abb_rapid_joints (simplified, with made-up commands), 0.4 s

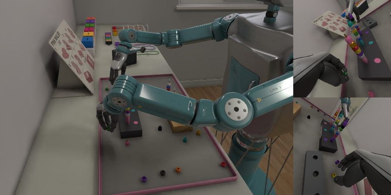R joints 74 38 -49 75 77 -70 -25, 641 -225 54, 0 0 -100, 64 76 0, 27, tips 15 26 125, 24 68 126, 7 68 126. L joints 83 14 -47 47 70 -71 -35, 699 117 63, 0 0 -100, -57 82 0, 8, tips 16 -36 124, 24 -60 125, 6 -59 125. Torso joints 205. Base. Camera 686 693 547, -17 -83 -54, -98 18 3
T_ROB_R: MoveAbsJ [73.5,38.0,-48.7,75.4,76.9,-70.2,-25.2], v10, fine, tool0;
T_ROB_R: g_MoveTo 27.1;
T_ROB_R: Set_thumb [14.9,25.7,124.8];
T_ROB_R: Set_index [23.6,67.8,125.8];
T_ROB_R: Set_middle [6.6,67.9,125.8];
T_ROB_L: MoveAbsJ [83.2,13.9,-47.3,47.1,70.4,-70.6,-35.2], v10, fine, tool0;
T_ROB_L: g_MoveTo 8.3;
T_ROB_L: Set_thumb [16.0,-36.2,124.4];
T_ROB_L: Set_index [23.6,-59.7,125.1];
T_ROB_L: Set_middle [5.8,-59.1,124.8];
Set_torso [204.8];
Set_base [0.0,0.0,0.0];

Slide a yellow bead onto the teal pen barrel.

T_ROB_R: g_MoveTo 27.5;
T_ROB_R: Set_thumb [15.1,24.8,124.8];
T_ROB_R: Set_index [23.6,67.9,125.8];
T_ROB_R: Set_middle [6.5,68.0,125.7];
T_ROB_L: MoveAbsJ [89.2,17.6,-48.0,59.6,72.4,-79.6,-23.5], v300, fine, tool0;
T_ROB_L: g_MoveTo 0.0;
T_ROB_L: Set_thumb [15.7,-43.3,122.3];
T_ROB_L: Set_index [23.3,-56.8,123.9];
T_ROB_L: Set_middle [6.2,-55.9,123.6];
